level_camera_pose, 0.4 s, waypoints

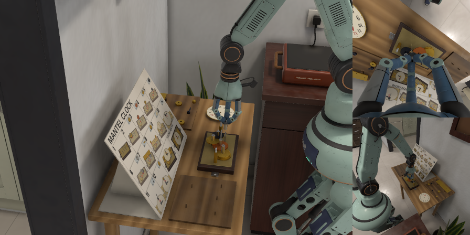R 170 888 1346, 0 100 0, -19 0 -98, 6, tips 0 -9 146, 10 7 147, -10 6 146. Base. Camera 1816, 0 55 83, 100 0 0
R543722586500600500481500402006t500500500i500500500m500500500 B500500500

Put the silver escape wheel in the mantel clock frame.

R543723586499600500481500402000t500509495i484492491m514495492
